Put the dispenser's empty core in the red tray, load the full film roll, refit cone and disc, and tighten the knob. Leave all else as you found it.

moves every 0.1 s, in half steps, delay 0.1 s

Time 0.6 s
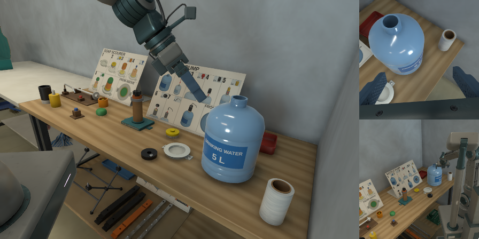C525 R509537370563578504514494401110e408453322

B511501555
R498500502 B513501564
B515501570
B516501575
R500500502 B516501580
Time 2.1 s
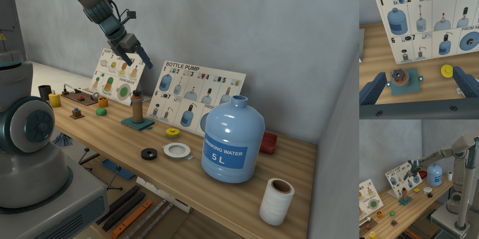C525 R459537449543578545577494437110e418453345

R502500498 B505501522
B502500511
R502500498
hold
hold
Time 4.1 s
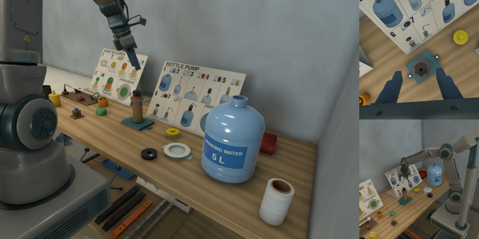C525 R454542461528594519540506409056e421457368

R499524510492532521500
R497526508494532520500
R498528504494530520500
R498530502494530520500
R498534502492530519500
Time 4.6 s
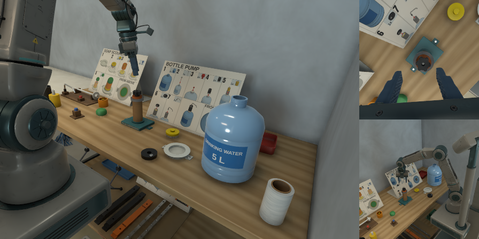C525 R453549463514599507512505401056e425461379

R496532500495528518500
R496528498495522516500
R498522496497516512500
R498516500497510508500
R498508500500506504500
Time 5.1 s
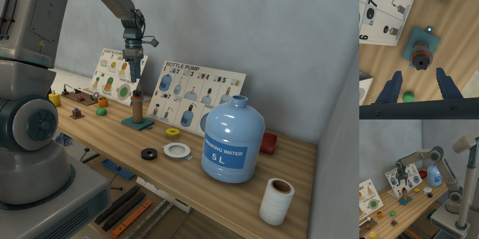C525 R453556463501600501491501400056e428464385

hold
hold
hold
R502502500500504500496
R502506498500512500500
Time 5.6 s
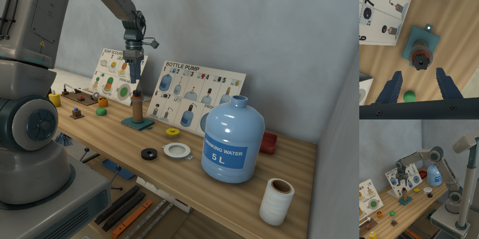C525 R453556463500600500489500401053e428464386

R502512498500520500500
R500516498500524500500
R502520498500530500500
R502522496500534500500
R502524496498536500500
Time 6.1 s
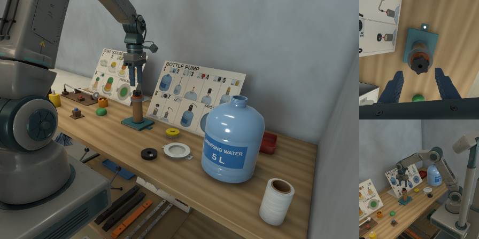C525 R453560463500600500468500405052e428465387

R502524496500536500500
R502524498500536500500
R500524498500534500500
R500522500500530500500
R500518500500532500500e489506513
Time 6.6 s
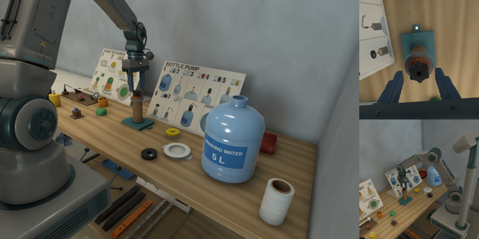C525 R453567462500600500440500420052e427466389

R502512500500560500500
R498506500500592500500
R500502500500608498500
R500500500500610498500
R500502500500612500500
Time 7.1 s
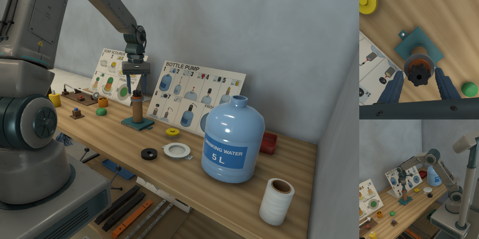C525 R453569462500600500403500477052e423468392

R500502500502612500500
R500502500502612500500e469508511
R500502500500612500500
R500502500500612500500
R502500500500612498500
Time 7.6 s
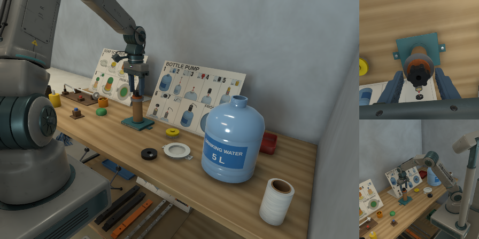C525 R453570462500600500429500571052e416469395

R500502498500612498500
R498502500500610500500
R500502500502610500500
R500502500502612500500e462516517
R500502500500612500500
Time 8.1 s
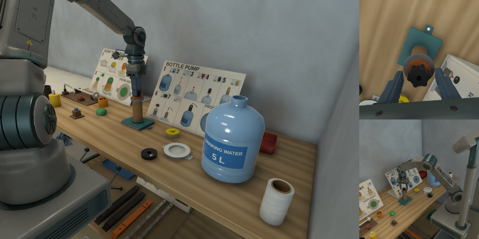C525 R453570462500600500522500598052e409472398

R500502500500612500500
R502502500500612498500
R500502500500612498500
R498502500500610500500
R500502500502604500500e464526519
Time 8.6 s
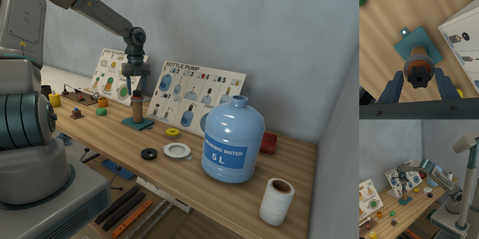C525 R453571462500600499594500533052e399477403

R500500500502568498500
R500500500
hold
hold
R500500500500500502460
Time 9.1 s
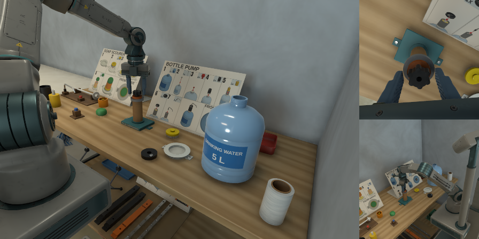C525 R454571462500600500600500494052e394481405

R500500500500500500460
R500500500500500500460
R500500500500500500490
R500500500500492500490
R500500500498454500490
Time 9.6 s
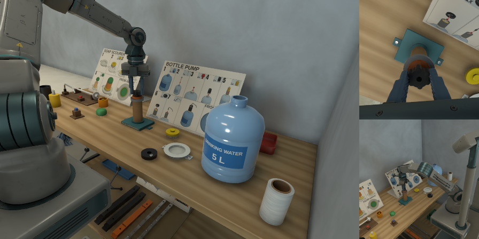C525 R454571462500600500600500494033e395481405

R500500500498412500500
R500500500498388500500
R500500500498384500500
R500502500498386502500
R500502500498386502500e531486487
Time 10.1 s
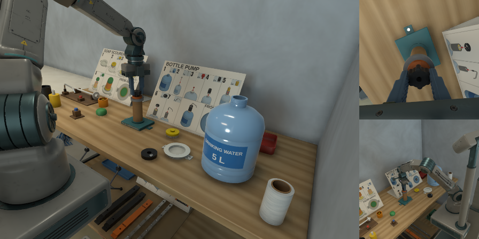C525 R453571462500600500572500569033e402475401

R500502500498386500500
R500502500498386500500
R500502500498388500500
R500502500498388500500
R500502500496386500500
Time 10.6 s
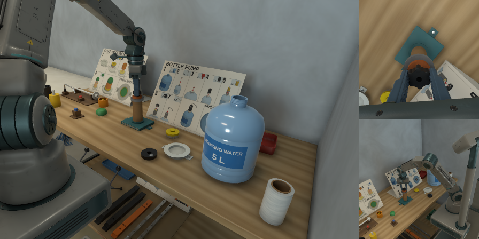C525 R453570462500600501479499598033e411471397

R500502500496386500500
R500502500498386500500e525496494
R500502500498386500500
R500502500498386500500
R500502500498386500500
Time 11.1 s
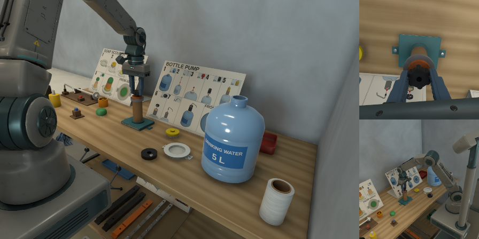C525 R453570462500600501405499532033e418469394

R500502500498386498500
R500502500498388498500
R500502500498388500500
R500502500498386500500e518498498
R500502500500386500500
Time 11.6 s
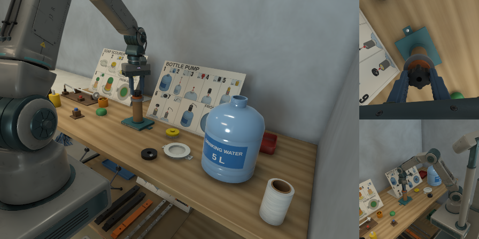C525 R453570462500600500423500436033e426468392

R500502500500386500500
R500502500498386500500
R500502500500386500500
R500502500500388500500
R500502500500394500500
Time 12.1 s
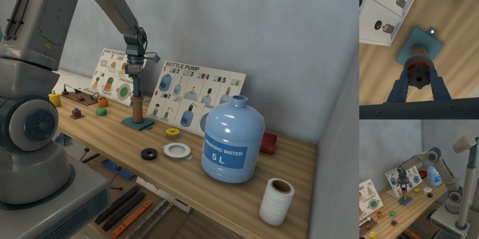C525 R454570462500600500515500401033e432467390

R500502500500432500500
R500502500500474500500
R500502500500496500500
hold
R500502500500502500514
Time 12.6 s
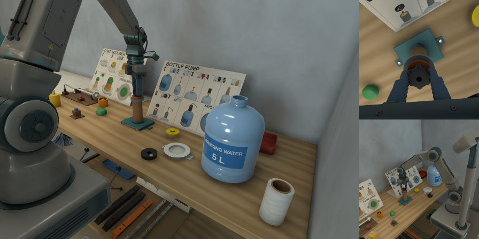C525 R454570462500600500553500415033e435467389

hold
hold
hold
R500500500500508500500
R500500500500544500500e484500505
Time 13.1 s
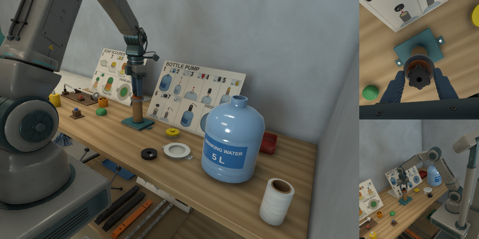C525 R453570462500600500552500415047e435467389

R500500500500586500500
R500500500500608498500
R500500500500612498500
R500500500500612500500
R500500500500610500500
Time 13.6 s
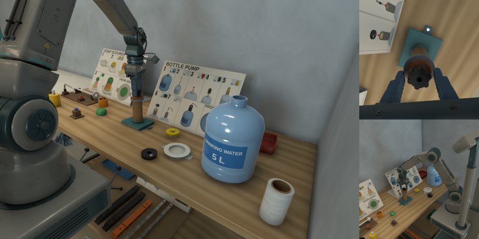C525 R453571462500600500474500403047e430467390

R502500500500610500500
R500500500500612500500
R500500500500612500500e469504509
R500500500500612500500
R500498500500612498500
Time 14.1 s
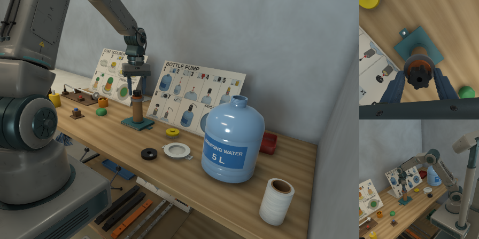C525 R454571462500600500405500470047e424468393

R500498498500612498500
R500500500500610500500
R500502500500610500500
R502500500500612500500
R500498500502612500500e467508511
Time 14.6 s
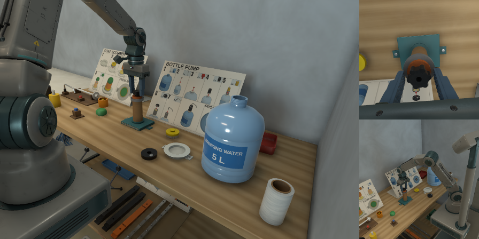C525 R454571462500600499423500564047e417469395

R500500500502612498500
R498500500500612498500
R500500500500612500500
R502500500500610500500
R500500500500610500500
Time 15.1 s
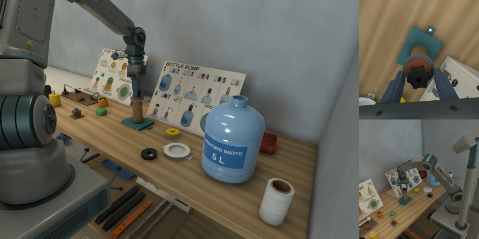C525 R454571462500600500514500599047e409472398

R500500500502612500500e463518515
R500500498502612498500
R500500498500612498500
R500500500500610500500
R500500500502604500500
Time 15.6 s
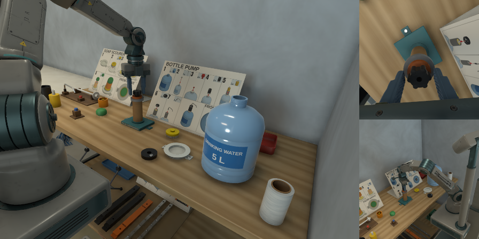C525 R453571462500600500591500541047e400477402

R500500500500566500500
R500498500500526500500
R502500500
hold
R500500500500498500460
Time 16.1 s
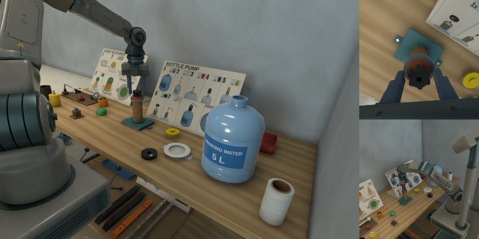C525 R453571462500600500600500503047e396480404

R500500500500500500460
R500500500500500500460
R500500500500500500490
R500500500500492500490
R500500500500456500490
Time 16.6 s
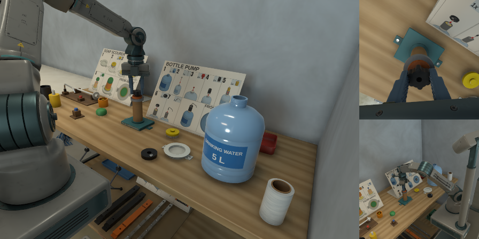C525 R454571462500600500600500503033e396480404

R500500500500414500500e521482488
R500500500500392500500
R500500500498388500500
R500500500498388500500
R500500500498388500500
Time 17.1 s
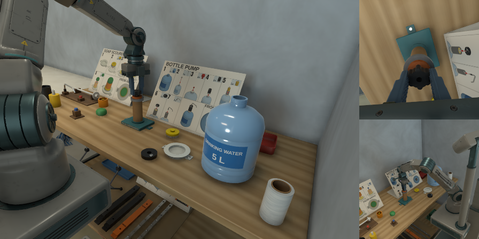C525 R453570462500600500567500575033e402475401

R500500500498390500500
R502500500498390500500
R502502500498388500500e529490490
R502502500498388500500
R502502500498388500500
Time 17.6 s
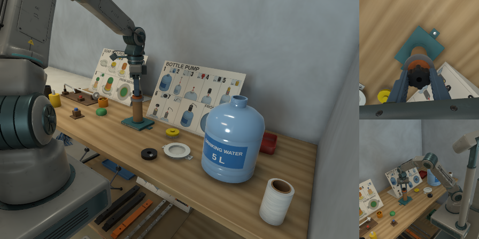C525 R453570462500600501473499596033e411471397

R502502500498388500500
R502502500498388500500
R500502502498388500500e522498496
R500502502498390500500
R500502502498390500500
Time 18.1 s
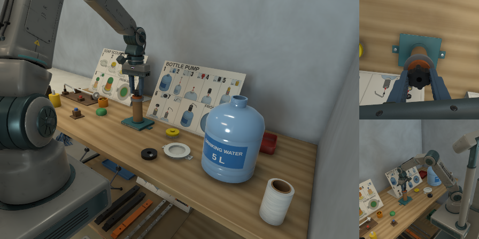C525 R453570462499600501404499528033e419468394

R500502502498388498500
R500502502498388498500
R500502502498388498500
R500502502498388500500
R500502502500388500500e518500496
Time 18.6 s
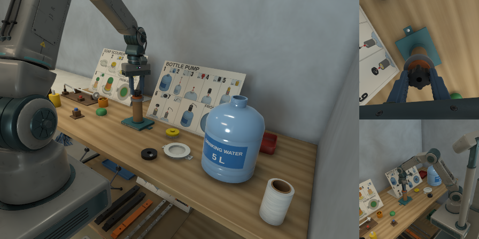C525 R454570462500600500425500434033e426468392

R500502502500388500500
R500502502500388500500
R500502500500388500500
R500502500500388500500
R498502500500396500500
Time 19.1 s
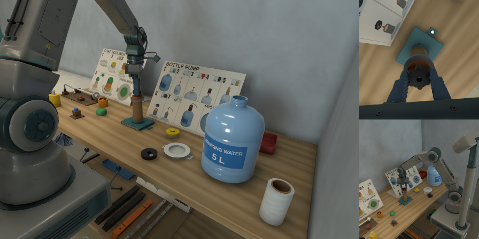C525 R454570462500600500516500401033e432467390

R498502500500434500500
R498502500500474500500
hold
hold
R498502500500502500514
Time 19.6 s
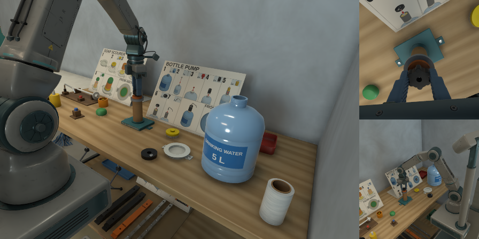C525 R454570462500600500553500415033e435467389

hold
hold
hold
R502500500500508500500
R502500500500544500500
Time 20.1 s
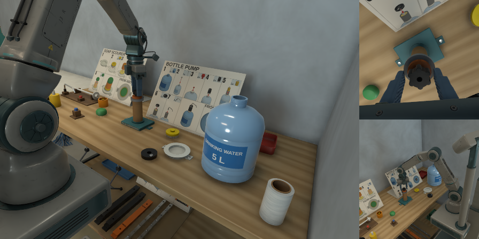C525 R453570462500600500552500415047e435467389

R500500500500584500500
R500500500500608500500e471500510
R500500500500612500500
R500500500500612498500
R500500500500612498500
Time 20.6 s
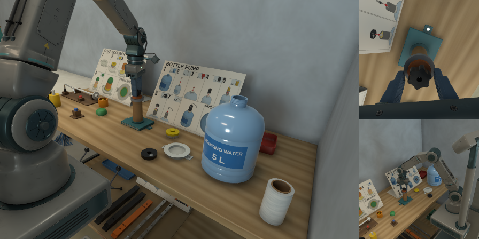C525 R453570462500600500475500403047e430467390

R500500500500612500500
R500500500500610500500
R500498500500610500500
R500498500500612500500
R500500500500612500500e469504511
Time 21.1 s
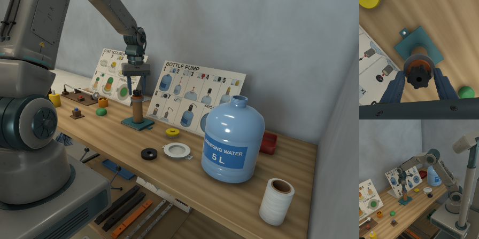C525 R453570462500600500405500469047e424468392

R500500500500612500500
R500500500500612500500
R502500498500612498500
R500500500500610498500
R498500500502610500500
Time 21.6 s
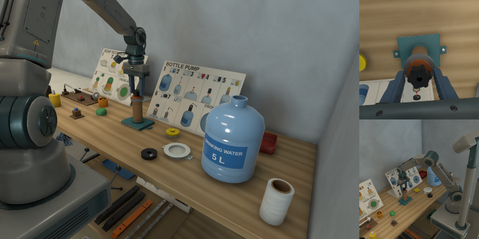C525 R454570462500600500424501564047e417469395

R500500500502612500500e467510511
R502500498500612500500
R500500500500612500500
R500500500500612500500
R500498500500612498500
